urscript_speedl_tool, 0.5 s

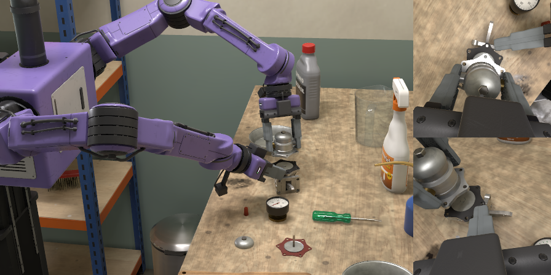R 142 814 1490, 73 53 43, 50 0 -86, 0. L 160 769 1555, 6 94 -33, -98 0 -19, 62. Camera 878, -2 43 90, 100 4 0

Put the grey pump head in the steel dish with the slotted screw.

speedl(in_tool([0.021, 0.001, -0.026, 0.00, 0.00, 0.00]), a=5) # right
rq_move(255) # right
speedl(in_tool([-0.183, -0.036, -0.066, 0.15, 0.00, -0.41]), a=5) # left
rq_move(115) # left
